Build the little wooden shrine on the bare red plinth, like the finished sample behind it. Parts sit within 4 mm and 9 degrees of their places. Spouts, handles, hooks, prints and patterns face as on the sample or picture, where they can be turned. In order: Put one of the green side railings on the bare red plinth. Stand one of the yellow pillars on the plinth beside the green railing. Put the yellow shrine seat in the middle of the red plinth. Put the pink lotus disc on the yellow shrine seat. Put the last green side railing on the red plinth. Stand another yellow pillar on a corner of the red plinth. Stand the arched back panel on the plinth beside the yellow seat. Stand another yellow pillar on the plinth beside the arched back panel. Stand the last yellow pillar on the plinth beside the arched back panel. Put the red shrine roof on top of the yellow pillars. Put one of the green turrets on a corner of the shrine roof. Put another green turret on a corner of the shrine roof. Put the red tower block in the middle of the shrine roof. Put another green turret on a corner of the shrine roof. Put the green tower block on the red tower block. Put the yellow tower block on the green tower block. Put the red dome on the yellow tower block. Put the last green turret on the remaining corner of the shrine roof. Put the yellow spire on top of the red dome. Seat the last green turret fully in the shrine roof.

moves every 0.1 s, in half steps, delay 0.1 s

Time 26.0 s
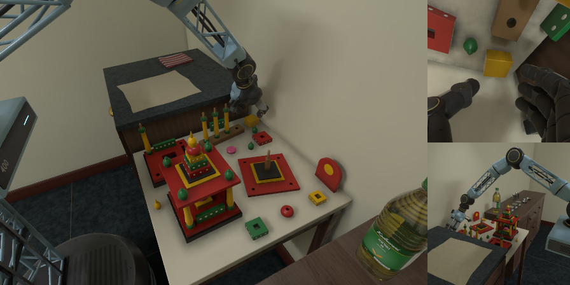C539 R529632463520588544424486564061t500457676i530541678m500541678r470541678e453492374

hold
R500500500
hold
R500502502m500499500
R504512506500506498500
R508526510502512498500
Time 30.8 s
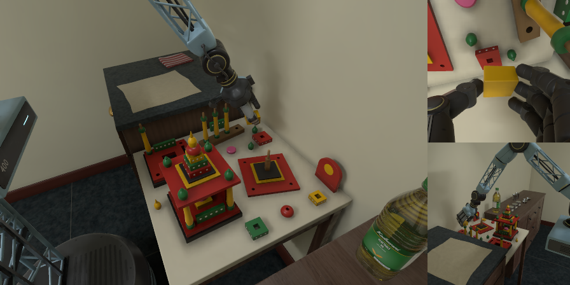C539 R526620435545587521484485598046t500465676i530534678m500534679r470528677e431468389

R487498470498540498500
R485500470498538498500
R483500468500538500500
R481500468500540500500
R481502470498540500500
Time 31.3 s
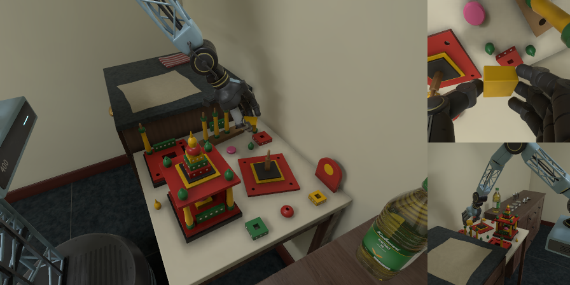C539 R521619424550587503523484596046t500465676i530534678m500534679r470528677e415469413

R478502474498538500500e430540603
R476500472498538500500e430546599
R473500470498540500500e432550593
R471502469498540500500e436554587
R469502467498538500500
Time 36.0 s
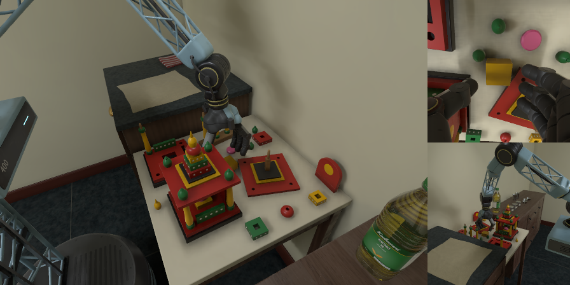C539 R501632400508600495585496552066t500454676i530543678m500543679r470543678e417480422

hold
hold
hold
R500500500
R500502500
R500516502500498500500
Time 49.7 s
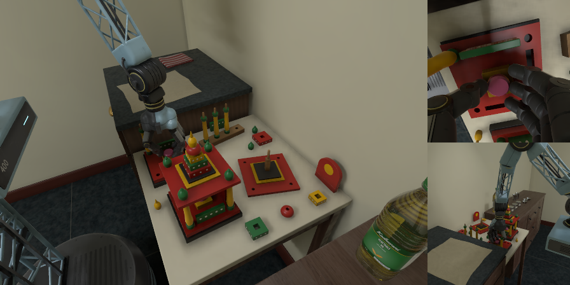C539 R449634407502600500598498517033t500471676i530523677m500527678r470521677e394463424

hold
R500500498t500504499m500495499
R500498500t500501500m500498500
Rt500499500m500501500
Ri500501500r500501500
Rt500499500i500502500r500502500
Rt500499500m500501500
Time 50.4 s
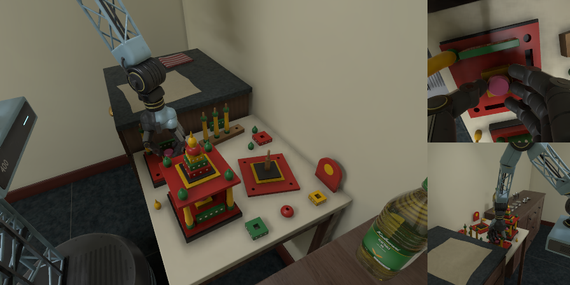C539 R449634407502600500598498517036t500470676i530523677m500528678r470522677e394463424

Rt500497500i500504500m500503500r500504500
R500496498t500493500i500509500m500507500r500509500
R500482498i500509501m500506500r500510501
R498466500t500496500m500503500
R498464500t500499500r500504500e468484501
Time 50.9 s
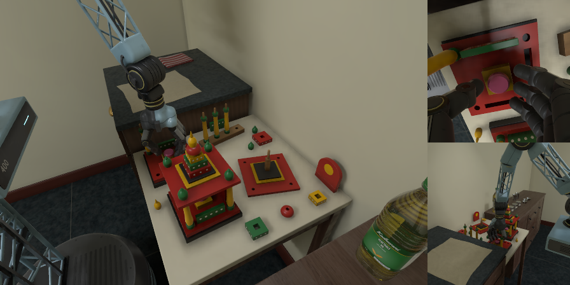C539 R449631407502600500598498517048t500464676i530532678m500534678r470531678e393462423

R498476500i500502500r500502500e476490504
R502488500e488496502
Ri500501500e496500500
hold
hold
Ri500501500r500501500
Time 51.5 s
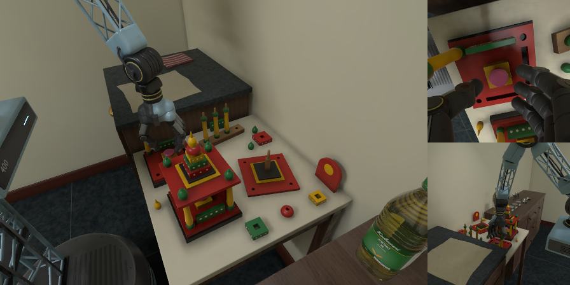C539 R449627407502600500598498517048t500463676i530534678m500535678r470534678e388459423

Rt500492503i500514503m500508502r500513502
Rt500474506i500542502m500526505r500538503
Rt500456503i500564494m500542503r500573489
Rt500454497i500568481m500541498r500566483
Rt500468495i500541483m500531495r500543482
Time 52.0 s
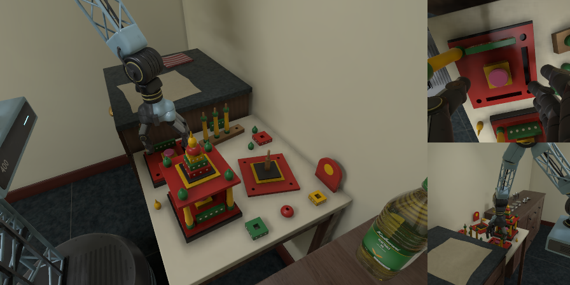C539 R449627407502600500598498517125t500426681i530598675m500574682r470600673e388459423

Ri500518489r500518489
Rt500490497i500512490r500511492
Rt500495498i500511492r500509493
R500496500t500499499m500499500r500507494
R500478500t500505500m500495500
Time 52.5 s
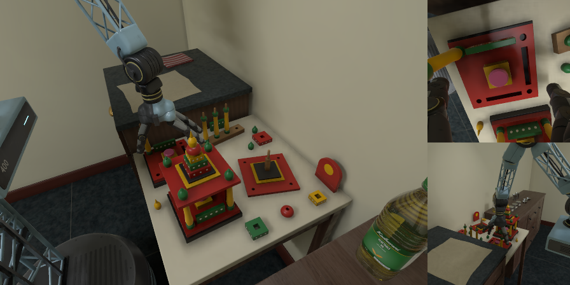C539 R449627407502600500598498517153t500408676i530624658m500590679r470622659e388459423

R500456500500498500500t500508500m500492500
R502434502502496500500t500510499m500491499
R506422508504496500500t500510499m500491499
R518428520504496500500t500509499m500490499e458470483
R529444533502496500500t500507500m500490500e472490500
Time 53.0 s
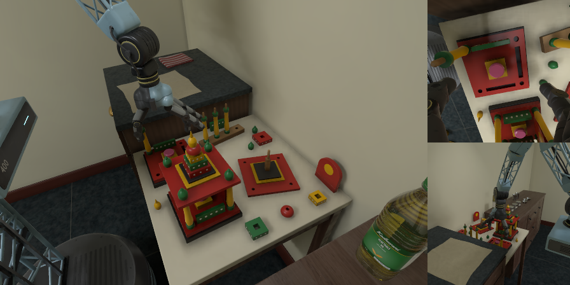C539 R451610409502600503598497520130t500422676i530624658m500575678r470624657e378450417

R545462551502494500500t500506500m500490500e492506512
R559472563504494500500t500506500m500489500e508516518
R567480573506494500500t500507500m500490500e520524522
R569488579506492500500t500508500m500495500e528530524
R571494579506492498500t500508500m500496500e534534527
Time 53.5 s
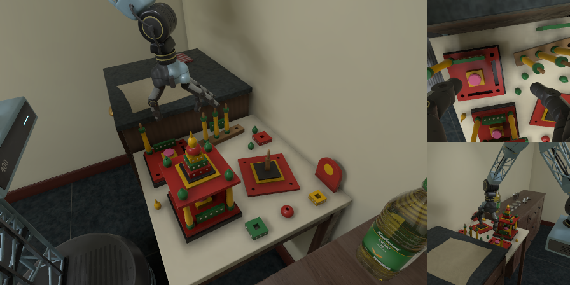C539 R464603424502600506597497525108t500430676i530624658m500561678r470624657e378453420

R573498579508492498500t500508500e538536525
R573500579508492498500t500499500i500500499m500495500r500499501e542540525
R573500579506492498500t500498500i500501499m500499500r500500501e542542525
R571502579506494498500t500501499e542544523
R567504575506496498500e542546521
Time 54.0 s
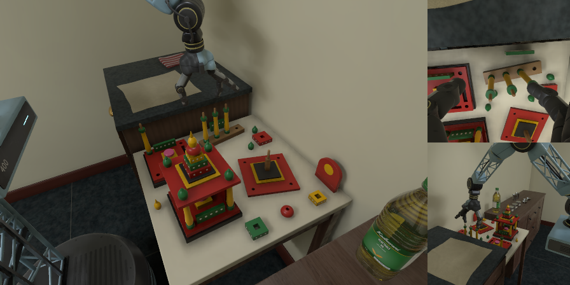C539 R485602448501599511595495532099t500435676i530622660m500557678r470625657e390466429

R557506563506496498500t500504500i500502498m500496500r500498502e538542517
R545510549t500503500i500503497m500501500r500500499e532534513
R525514530504498498500e522524508
R512516512t500502500e512514504
R504510502r500503497
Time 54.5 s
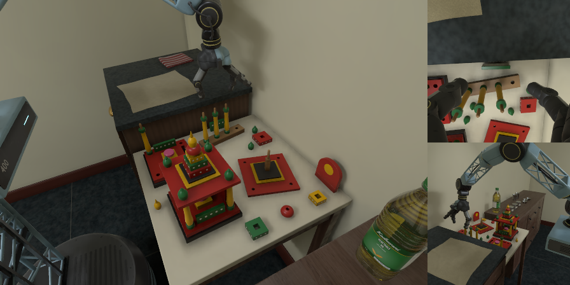C539 R495605459501599513594494534096t500439676i530622659m500557678r470621660e397474433

Rr500503497
Rr500503497
hold
R498504498r500503497
R500520498500498502500r500506495
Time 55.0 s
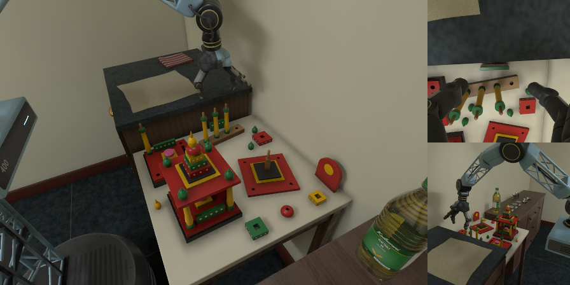C539 R495606459502599514594493534096t500439676i530622659m500558678r470619662e397475433

R502538496
R502556496502498500500r500505496
R500564498r500503497e520530512
R500564500
R500566500
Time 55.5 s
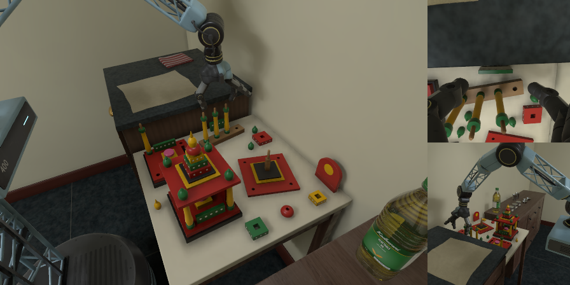C539 R495620459501599514593494535096t500439676i530622659m500558678r470624658e403482435

R500566500
R500564500
R500560502e516538514
R498556504e512536514
R498540504
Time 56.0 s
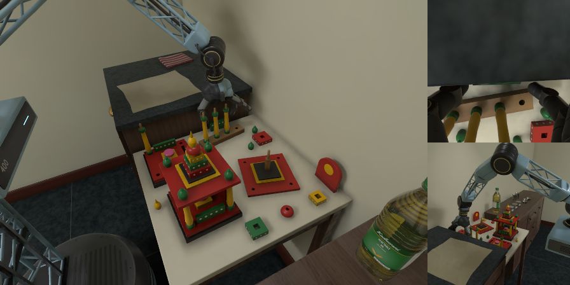C539 R495637459501599514593494535096t500439676i530622659m500558678r470625657e408492438

R500524500
R500510498
hold
hold
Rt500501500i500503497m500498500
Rt500505500m500495500
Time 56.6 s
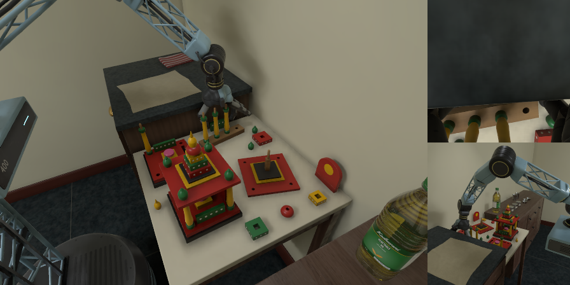C539 R495641459501599515593494535095t500440676i530622659m500558678r470625657e409493438

Rt500508500m500491500
Rt500511500i500503497m500489500
Rt500509500m500489500
Rt500501500m500497500
Rt500503500i500501499m500491499r500496504
Rt500508499i500497502m500485498r500493506
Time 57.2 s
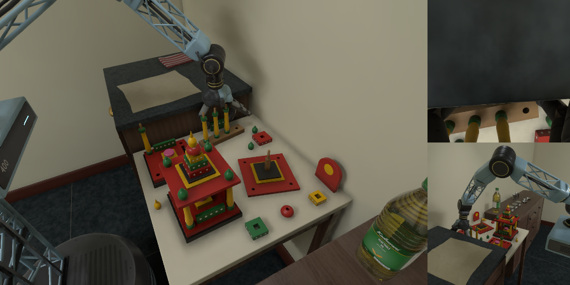C539 R495641459501599515593494535083t500446676i530621660m500551678r470625657e409493438

R498500500t500509499i500493505m500484498r500493506
Rt500511499i500493505m500483498r500492506
Ri500496503r500492506
Ri500499500r500492506
Ri500501499r500492505
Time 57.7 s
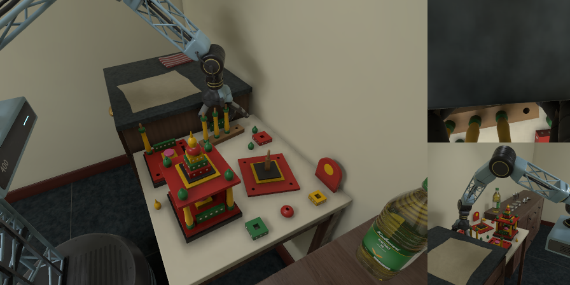C539 R495641459501599515593494535081t500446676i530607671m500550678r470613666e409493438

Rr500492505
Ri500503498r500493504
Rr500492504
hold
Rr500494503
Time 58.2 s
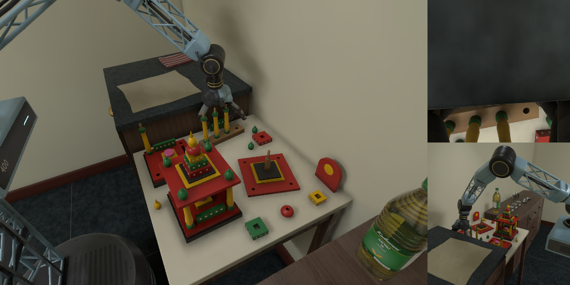C539 R495641459501599515593494535081t500446676i530604673m500550678r470601673e409493438

Rr500494503
hold
R500496498
R500480498
R500464498
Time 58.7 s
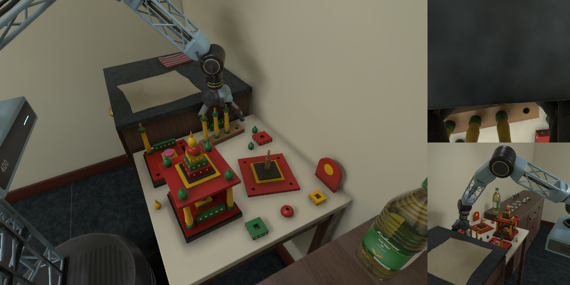C539 R495640459501599515593494535081t500446676i530604673m500550678r470595676e409492438

R500452496
R500452496
R502462498
R502474500
R500488500
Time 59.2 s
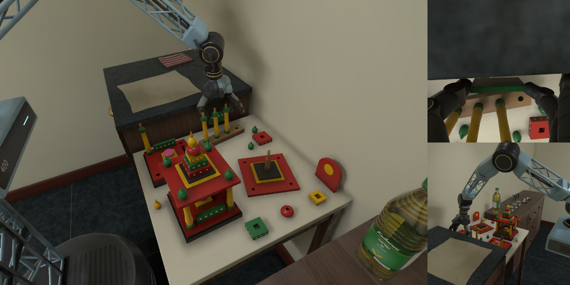C539 R495629459501599515593493535081t500446676i530604673m500550678r470595677e406486436

hold
hold
hold
R500476500e488492502
R500450498
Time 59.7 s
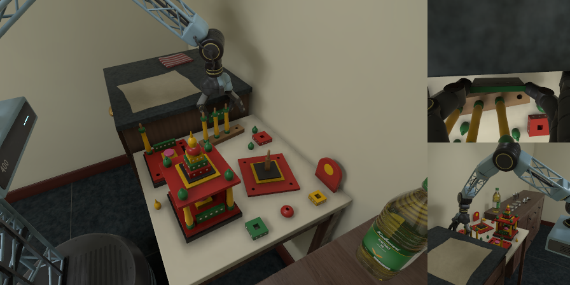C539 R495627459501599515593494535081t500446676i530604673m500550678r470595677e405485436

R498426498
R496416494
R484418488e466450483
R470430475e462450481
R451450457498498502500e458444475
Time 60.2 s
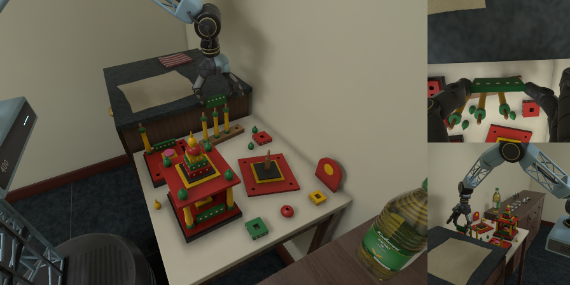C539 R492607456502599515593493535081t500446676i530604673m500550678r470595677e396472431

R437468441e457440467
R425484431e459440463
R421494427e461444461
R425498421e469448459
R431500413500498502500e477454456
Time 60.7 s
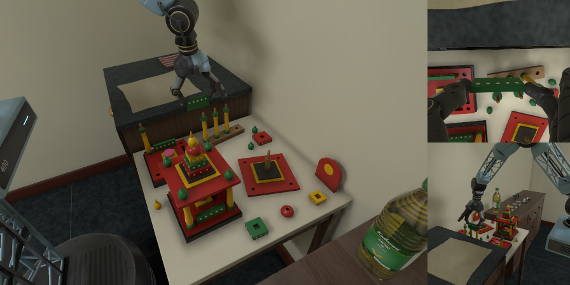C539 R473602438501599515593493536081t500446676i530604673m500550678r470595677e386456420

R442502407
R452502401
R462500397
R468502395498498502500e507474454
R474510398e515484462
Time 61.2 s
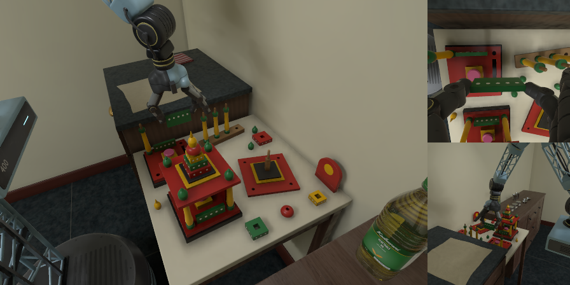C539 R461602415501599515593493537081t500446676i530604673m500550678r470595677e384447409

R480522404
R483540422
R489558444
R493576470e564538511
R498584484e570548519
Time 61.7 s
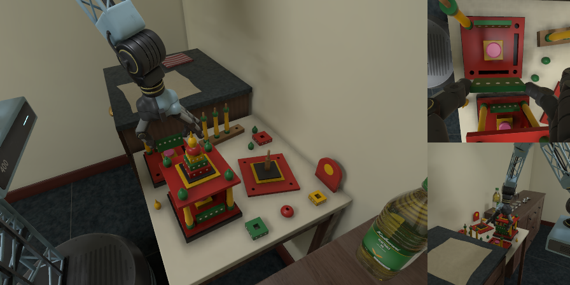C539 R456615394500599515592494538081t500446676i530605673m500550678r470595677e397448401

R500578494
R500562498
R500542500500500500500
R500524500
R500510500
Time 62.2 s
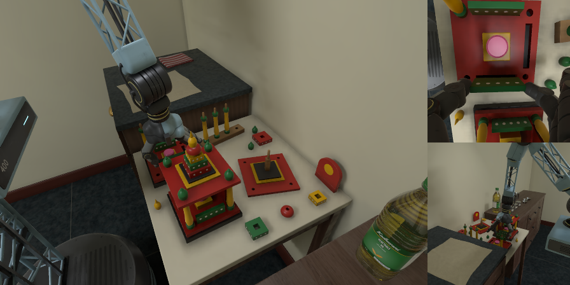C539 R456629393499599514592495538081t500446676i530605672m500550678r470595677e408456404

hold
hold
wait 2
R500508500
R500516500
R500518500
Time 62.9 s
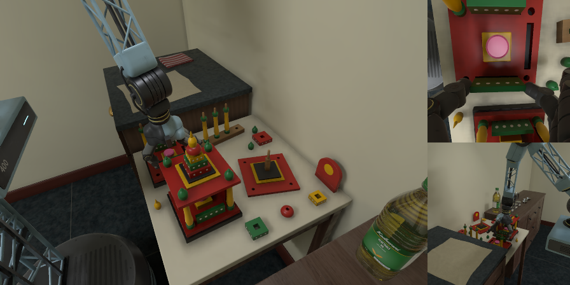C539 R456632393500599514592495538081t500446676i530605672m500550678r470595677e411458404

R500512500
hold
hold
R500500500
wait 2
R500506500
R500514500e508510506
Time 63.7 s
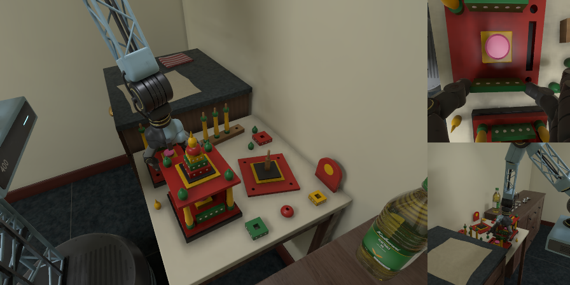C539 R456633393500599515592495538081t500446676i530605672m500550678r470595677e413460404

R500514498e508510506
R500508498t500508499i500502498m500487499
Rt500503500i500501499m500496500
R500500500t500499500i500501500m500501500
hold
